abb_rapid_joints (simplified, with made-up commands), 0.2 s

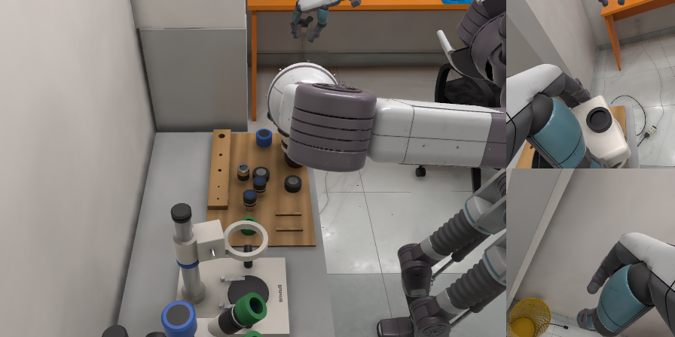R joints 125 121 -107 130 -118 48 -152, 441 -600 1054, 18 -3 -98, 97 -17 18, 15, tips 22 33 154, 23 83 155, 9 55 93. L joints 128 16 -120 118 69 -25 52, 488 -204 1000, -16 -8 -98, -39 92 -1, 93, tips 24 -2 154, 33 -115 155, 9 -115 154. Torso joints 499. Base. Camera 618 868 1893, 0 -71 -70, -100 1 0
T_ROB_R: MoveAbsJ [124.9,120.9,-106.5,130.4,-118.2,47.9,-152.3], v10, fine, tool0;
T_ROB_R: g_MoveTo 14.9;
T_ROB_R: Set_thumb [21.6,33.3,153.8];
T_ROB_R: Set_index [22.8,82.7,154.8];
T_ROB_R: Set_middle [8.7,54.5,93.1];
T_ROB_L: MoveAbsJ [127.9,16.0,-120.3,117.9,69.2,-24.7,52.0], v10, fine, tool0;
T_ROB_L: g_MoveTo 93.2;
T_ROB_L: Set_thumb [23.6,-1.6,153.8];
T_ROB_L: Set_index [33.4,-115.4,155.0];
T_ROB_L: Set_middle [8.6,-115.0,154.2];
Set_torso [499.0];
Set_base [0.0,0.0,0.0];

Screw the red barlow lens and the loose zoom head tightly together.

T_ROB_R: MoveAbsJ [124.9,120.7,-106.4,130.4,-118.2,48.1,-152.2], v20, fine, tool0;
T_ROB_R: g_MoveTo 15.0;
T_ROB_R: Set_thumb [21.5,33.3,153.8];
T_ROB_R: Set_index [22.6,83.1,154.6];
T_ROB_R: Set_middle [8.7,54.6,93.2];
T_ROB_L: MoveAbsJ [130.7,13.9,-124.0,114.5,91.7,-17.6,24.0], v80, fine, tool0;
T_ROB_L: g_MoveTo 78.4;
T_ROB_L: Set_thumb [23.6,-49.1,148.9];
T_ROB_L: Set_index [31.8,-91.7,155.5];
T_ROB_L: Set_middle [8.3,-93.4,151.7];
Set_torso [497.9];
Set_base [0.0,0.2,0.0];
